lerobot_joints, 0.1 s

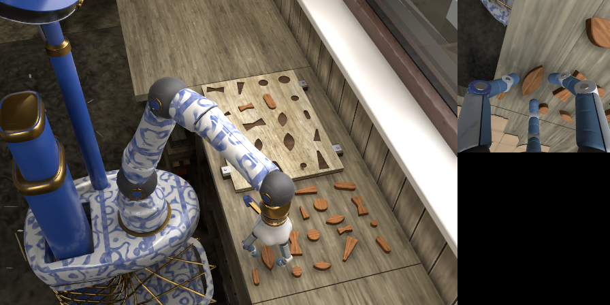R joints 8 16 -46 97 12 72 -52, 348 -306 834, 0 1 -100, 100 -10 0, 55, tips 0 -35 146, 31 18 146, -31 18 146. Torso joints 273. Base. Camera 90 -921 1943, 16 64 -75, 97 -25 0
{"j1.pos": 8.5, "j2.pos": 15.9, "j3.pos": -46.4, "j4.pos": 97.2, "j5.pos": 12.1, "j6.pos": 72.5, "j7.pos": -51.9, "grip.pos": 39, "thumb_x.pos": 0.0, "thumb_y.pos": -35.5, "thumb_z.pos": 146.4, "index_x.pos": 31.2, "index_y.pos": 18.0, "index_z.pos": 146.3, "middle_x.pos": -30.6, "middle_y.pos": 17.9, "middle_z.pos": 146.5, "t1.pos": 273.3, "forward.pos": 0.0, "left.pos": 0.0, "turn_left.pos": 0.0}

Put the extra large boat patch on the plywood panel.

{"j1.pos": 8.6, "j2.pos": 16.2, "j3.pos": -46.3, "j4.pos": 98.2, "j5.pos": 12.4, "j6.pos": 71.2, "j7.pos": -51.7, "grip.pos": 39, "thumb_x.pos": 0.0, "thumb_y.pos": -35.5, "thumb_z.pos": 146.2, "index_x.pos": 31.2, "index_y.pos": 18.1, "index_z.pos": 146.2, "middle_x.pos": -30.0, "middle_y.pos": 17.3, "middle_z.pos": 146.4, "t1.pos": 273.3, "forward.pos": -0.1, "left.pos": 0.1, "turn_left.pos": 0.0}
